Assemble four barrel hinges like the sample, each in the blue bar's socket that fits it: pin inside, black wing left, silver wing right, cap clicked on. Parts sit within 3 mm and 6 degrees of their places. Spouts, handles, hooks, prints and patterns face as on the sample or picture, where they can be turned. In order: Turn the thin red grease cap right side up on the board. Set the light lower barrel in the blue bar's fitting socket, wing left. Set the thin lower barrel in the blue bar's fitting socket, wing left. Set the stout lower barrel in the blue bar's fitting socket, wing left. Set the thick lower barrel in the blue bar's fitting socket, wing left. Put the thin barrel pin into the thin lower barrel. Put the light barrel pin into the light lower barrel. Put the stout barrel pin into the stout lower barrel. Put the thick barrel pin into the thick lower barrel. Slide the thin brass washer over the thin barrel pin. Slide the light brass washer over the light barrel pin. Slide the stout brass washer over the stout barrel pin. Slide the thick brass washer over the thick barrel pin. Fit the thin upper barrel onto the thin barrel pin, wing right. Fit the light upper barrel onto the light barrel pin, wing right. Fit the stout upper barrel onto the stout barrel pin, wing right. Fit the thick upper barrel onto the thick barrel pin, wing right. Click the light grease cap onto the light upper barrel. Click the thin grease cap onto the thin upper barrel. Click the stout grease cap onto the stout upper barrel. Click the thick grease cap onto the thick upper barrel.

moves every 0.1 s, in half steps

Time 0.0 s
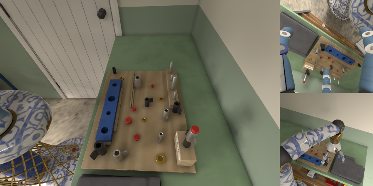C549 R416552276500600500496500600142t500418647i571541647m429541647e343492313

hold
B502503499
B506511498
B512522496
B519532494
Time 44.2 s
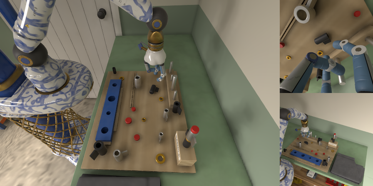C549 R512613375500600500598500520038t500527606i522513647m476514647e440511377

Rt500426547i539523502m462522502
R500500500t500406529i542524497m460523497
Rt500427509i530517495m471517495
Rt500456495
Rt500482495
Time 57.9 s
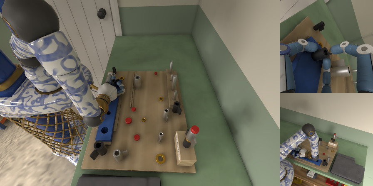C549 R463622380514521597589454497034t500470633i518511632m479513633e442529330

Rt500502500
hold
hold
R499484496
R498468494
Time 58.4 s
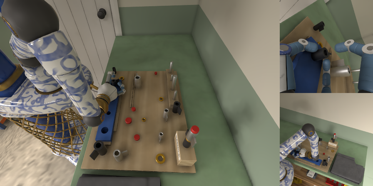C549 R463621379514521597589454497039t500472633i524514632m476514633e441528331

R498460494
R501460497
R500474500
hold
hold
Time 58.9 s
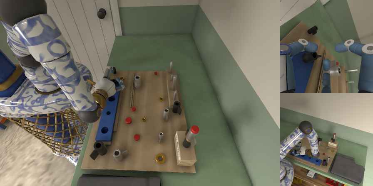C549 R462614379514521597589454497039t500472633i524514632m476514633e437522333

hold
R503494501498500501500t500496500i504502501m496502500
R506486501494500502500t500492504i509505507m491505506
R507482500485500503500t500487512i513508514m488507513
R507482500478500503500t500485513i512507511m488507511
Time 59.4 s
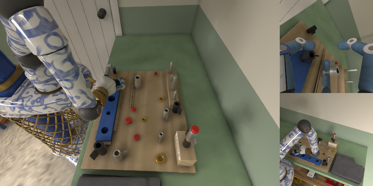C549 R463612379514526595589455499057t500464638i532519639m469518639e435518337

R507482500472500504500t500483508i516509507m484509507
R507482503466500506500t500484503i514508503m485508503
R507482503461500507500i511506501m489506501
R507480503461500507500
R507480503463500505500t500497500
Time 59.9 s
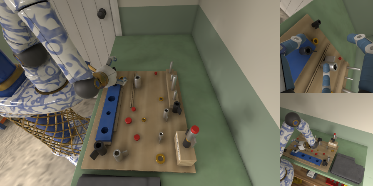C549 R465608379512555583591461512098t500444647i549529647m451528647e424504352

R507480503463500505500
R508482504461500507500
R508482504461500507500
R508482504461500507500
R505482504461500507500
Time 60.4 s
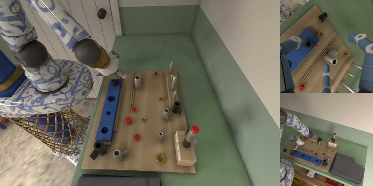C549 R467604379509580559593473524100t500442647i550529647m450529646e410495365

R506482506461500507500
R508484504463500505500
R508484504463500505500
R508484504461500507500
R506484506461502507500
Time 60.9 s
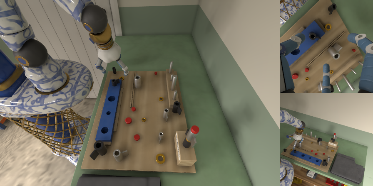C549 R468600379504596528594487531100t500442647i550529647m450529646e401493372

R508484504463502505500
R507484503469500504500
R508484502473500503500
R507486503481500503500
R507488503489500502500
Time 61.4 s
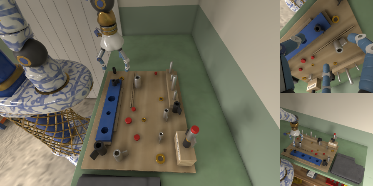C549 R470596379501600502594499533100t500442647i550529647m450529646e399493375

R503492501
R500496500498500501500
hold
hold
hold
Rt500496501i503502501m497502501
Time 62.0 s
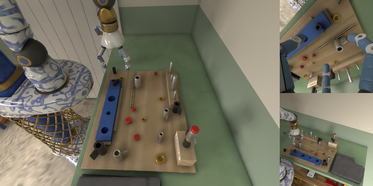C549 R470595379500600500594500533100t500442647i550529647m450529646e400493375

Rt500488502i510506502m490506502
Rt500481501i516509501m483510501
Rt500482499i517509499m483510499
Ri511506498
Rt500493499
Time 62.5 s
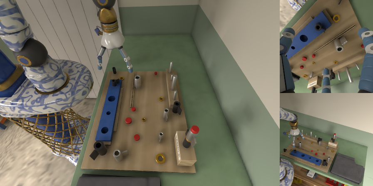C549 R470595379500600500594500533142t500420647i570540647m430540647e400493375

hold
Rt500499500i501501500
R497502499t500504500i497499500m503499500
R489516498500498500500t500510500i492496500m507496500
R481530496500494500500t500512499i489494500m510494500
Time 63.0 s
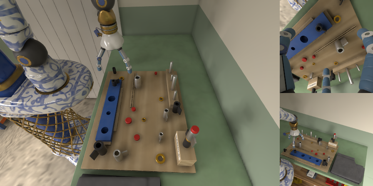C549 R469598379500600500594500534135t500424647i565538647m435538647e400493375

R472542494500490500500t500510500i490494500m510494500
R470550494500488500500t500508500i490494500m510494500
R472554494500488500500t500506500i490494500m510494500
R478554495500488500500t500505500i490494500m510494500
R483550497500490500500t500506500i490494500m510494500
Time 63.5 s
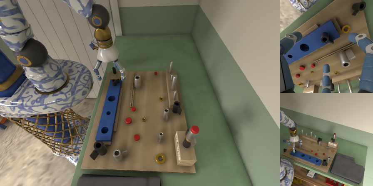C549 R462611378500600500590500544104t500436647i550529647m450529647e402493375

R492542498500492500500t500507500i490494500m510494500
R497524499t500508500i490494500m510494500
R500508500500498500500t500509500i490494500m510494500
Rt500509500i490494500m510494500
Rt500509500i490494500m510494500
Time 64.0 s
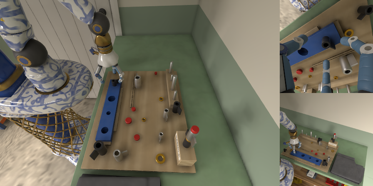C549 R462615377500600500589500546073t500449647i535520647m464520647e406494374

Rt500508500i489494500m511494500
Rt500511500i495497500m505497500
Rt500512500i495497500m505497500
Rt500513500m503498500
Rt500502499i497498499m503498499
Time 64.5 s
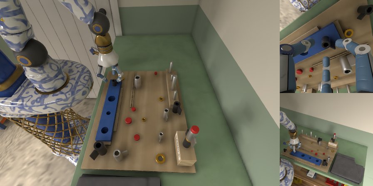C549 R462615377500600500589500546048t500465647i527515647m473515647e406494374

Rt500505498i492495497m508495497
Rt500504500i499500500m501500500
Rt500505499i497498499m504498499
Rt500508498i492496497m508496497
Rt500502500i498499501m502499501
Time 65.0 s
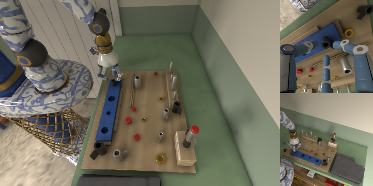C549 R462615377500600500589500546032t500472645i519511644m481511644e406494374

R500504500t500502501i499499502m501499502
R499508498t500501502i500500503m500500503
R499514498t500503501i497498501m503498501
R500518500t500504500i495497500m505497500
R500522500t500505500i495497500m505497500
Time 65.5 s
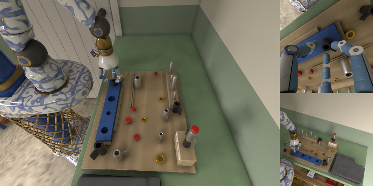C549 R462619377500600500589500546027t500475647i517510647m483510647e408494374

R498524501500502500500t500505500i495497500m505497500
R498520501t500505500i495497500m505497500
R500514500t500505500i500500499m501499499
Rt500503500
Rt500505497i491495495m509494495
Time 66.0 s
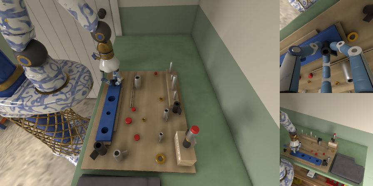C549 R462622377500600500589500545020t500481647i515509647m485509647e412496374

Rt500510495i483490491m517490491
Rt500514492i478487487m522487487
Ri481488489m521488488
Ri482489489
Rm519488488
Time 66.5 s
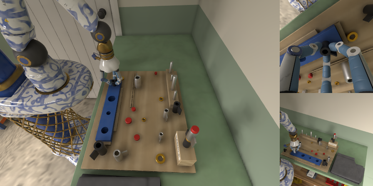C549 R462622377500600500589500545016t500481646i513507646m487508647e412496374

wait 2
R499496498
R499496498500494500500
R498496501500472500500
R498498501500448500500t500513494i483491491m517488489
R498498501500436500500t500512495i485492492m515489491
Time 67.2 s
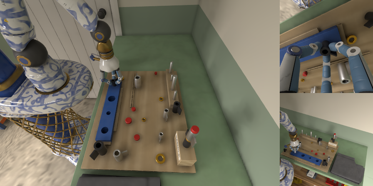C549 R461622378500600500579500562017t500481646i513507646m487508647e411495374

R497498499500432500500t500513494i484491491m517488489
R497498499500432500500t500515493i482489489m519488488
R497500499498432501500
R500500500498432501500
R500500500500438500500
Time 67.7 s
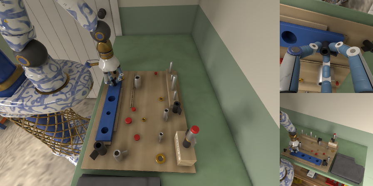C549 R461622378500600500529500596017t500481646i512507646m487508647e411495373

R499500498500460500500
R499502498500484500500
hold
hold
hold
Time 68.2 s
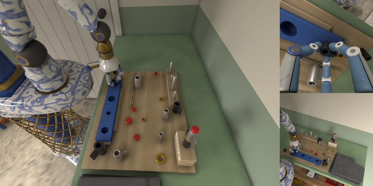C549 R461622378500600500511500599016t500481646i512507646m487508647e412495372

Rt500508497i491495496m510493495
R500496500t500501500i499500500m501500500
Rt500499500i501500500m499500500
Rt500499499i501501499m499501499
Rt500498499i501501499m499501499
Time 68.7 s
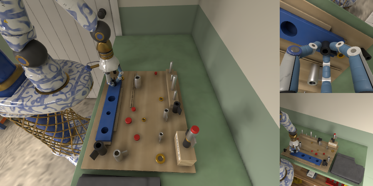C549 R461622378500600500511500599021t500479647i514508647m485509647e411495372

R499496498t500497499i502501499m498501499
R499480498t500492501i509505500m491505500
R499464503500498500500t500494501
R498462518500486500500t500497501m494503500
R496472534500468500500
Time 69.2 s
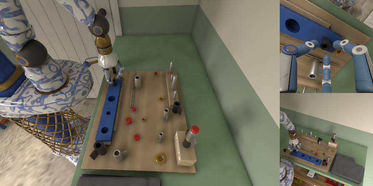C549 R461616379500600500507500600038t500472647i522513646m477514647e406494373

R497484545500444500500
R495492551500424500500
R494496552500414500500
R494498552500412500500
R494500552500410500500
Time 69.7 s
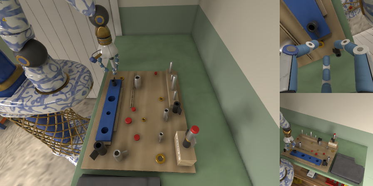C549 R459614392500600499444501583038t500473647i523514646m477514647e404494376

R495502551501412502500
R495506551501412502500
R494512549500416500500
R496520541502434499500
R495524529502456499500
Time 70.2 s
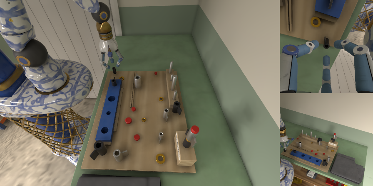C549 R458616404500600499403500523038t500473647i523514646m477514647e409495377

R497516514500476500500
R499506506
hold
hold
R501508497t500503500i498499500m502498500
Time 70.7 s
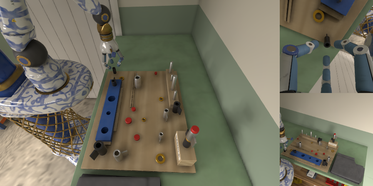C549 R458619406500600499401500513038t500473647i523514646m477514647e412496378

R499518498t500506500i496498500m504497500
R500528500m504497500
R500530500502498499500t500506500i496498500m505498500
R500524500t500506500i496497500m505498500
R500516500500500500500t500506500m505498500
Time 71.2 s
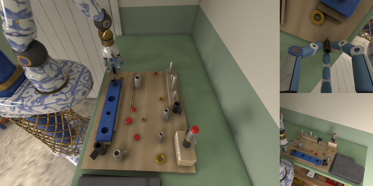C549 R458625406500600500401500512023t500482647i518511646m483510647e417497378

R500508500t500506500i496497500m505497500
Rt500506500i496498500m505497500
Rt500506500i496498500m505497500
Rt500501500i499500500m505497500
Rt500506497i493496496m507496496
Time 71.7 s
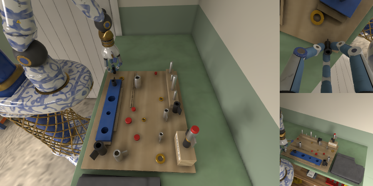C549 R458626406500600500401500512015t500487648i516509647m487508648e418498378

Rt500511494i486491492m514492491
R500498500t500511494
R499482498
R499464496500504500500i486492492m512494493
R499454488500514500500
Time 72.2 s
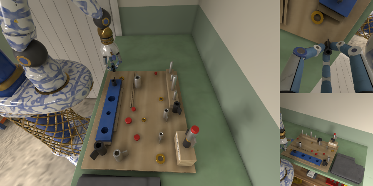C549 R458621406500600500401500514012t500489646i515508646m488506646e415497377

R500454478500526500500i485492491m513494492
R502458467500540500500t500512494i483491491m515493491
R501466458501552502500t500513492i482489489m517492489
R501472454501566502500t500514492i481489489m518491489
R501478451500578500500
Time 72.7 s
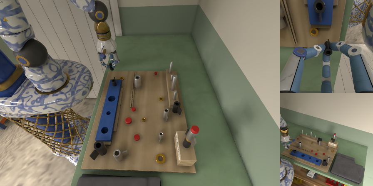C549 R458612396500600501418500557011t500489646i515508646m488506646e403493376

R502484448498584501500t500513493m518492489
R501486447498586501500
R501490447500586500500
R500492445500586500500
R502494446498584501500
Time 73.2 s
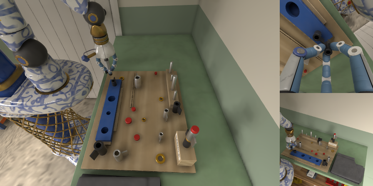C549 R458609382500600501482500598011t500489646i515508646m489507646e398493375

R502494446498584501500
R500496445500586500500
R498498446500586500500
R500500445498586501500
R502500446498586501500
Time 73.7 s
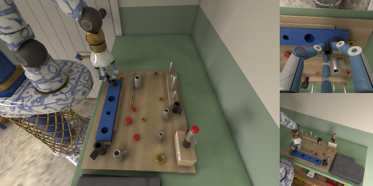C549 R458609368500600500556500583011t500489646i515508646m489507646e397492373

R502500446500586500500i480489488m519493489
R501500447500586500500
R500502445500586500500
R500502445498584501500
R500502445498584501500
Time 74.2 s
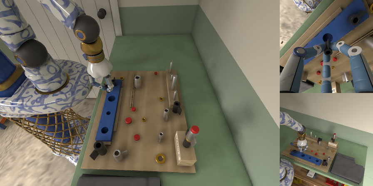C549 R459609354500600500598500519011t500490646i515508646m489507646e400493370

R501504447500586500500
R501506447499582498500
R501508447500574500500
R501512447500562500500
R500516450498548501500
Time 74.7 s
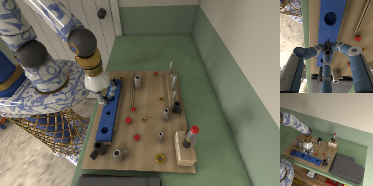C549 R459612340500600501589501454011t500490646i515508646m489507646e404494366

R500522460497534499500
R500524471499520498500t501512494m519493489
R500516486500510500500
hold
hold
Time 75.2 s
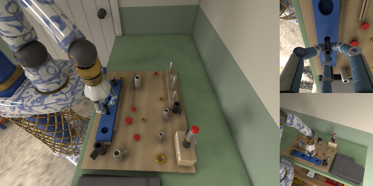C549 R459615335500600500582500443011t500489646i515508646m489507646e409496363

hold
R498514501499494498500
R498528501501488497500
R498530501
R500524500
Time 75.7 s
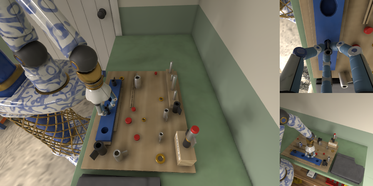C549 R459620335501600501585500447011t500489646i515508646m489507646e411496361

R500526500
R500528500
R500520500
hold
hold
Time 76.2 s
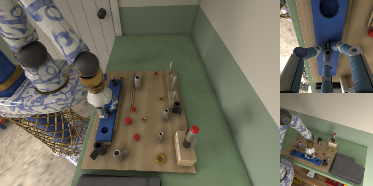C549 R459625335501600501585500447011t500489646i515508646m489507646e415498360

hold
Rt501506497i489495495m510497495
R500498500t500501500i499500500m501500500
Rt500499500i501500500m499500500
Rt500498500i501500500m499501500
Rt500498499i501500499m499501499
R500496500t500497499i502501499m498501499
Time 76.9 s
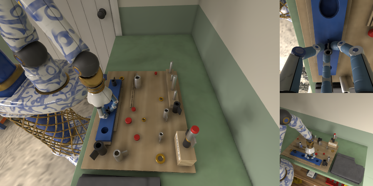C549 R459625335501600501585500447017t500487646i517509646m487509646e415498360

R500478500t500492500i505504500m494503500
R507458500
R537450502500502500500t500494501i502502501m496502501
R573454505500506500500i499499500
R603466506500512500500
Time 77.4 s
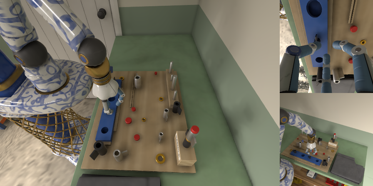C549 R469614336501600500583499445029t500479647i521512647m481511647e413497362

R613480507500518500500i498499500
R615490508500522500500
R614494506500522500500
R614498506500522500500
R614500506501522497500
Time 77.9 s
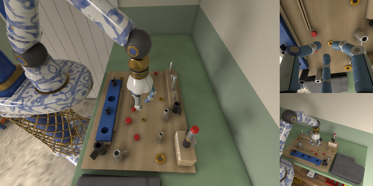C549 R499612338499600500571501430028t500478647i519511647m481511647e432506360

R615502508501522497500
R614502506499522498500
R614504506499520498500
R608508508499520498500
R584512504499516498500
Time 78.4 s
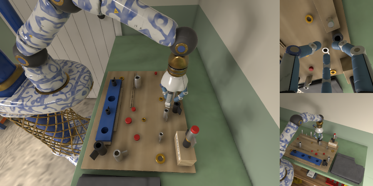C549 R528613340499600500556500417028t500478647i519511647m481511647e452524360

R557514503499510498500
R529510500
R511504498501502497500
hold
hold
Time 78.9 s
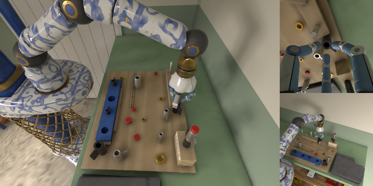C549 R534615340500600500554500416028t500478647i519511647m481511647e458532360

hold
hold
R500510500t500496500i503501500m497501500
R501520502
R501528502
R500528500i501501500
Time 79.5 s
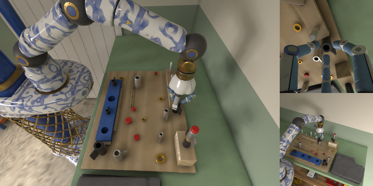C549 R534618340500600500554500416034t500475647i521512647m479512647e458533360

R500524500
R500518500
hold
hold
hold
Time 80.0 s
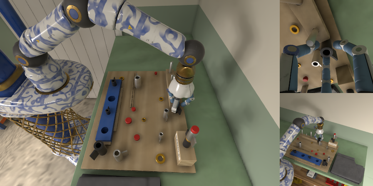C549 R534622340500600500554500416034t500474647i522513647m478512647e459534360

hold
Rt500503500i497498500m503499500
Rt500505500i496497500m505497500
Rt500505500i495497500
Rt500505500i495497500m505497500
Rt500505500i495497500m501500500
Rt500502499i496498498m504498498
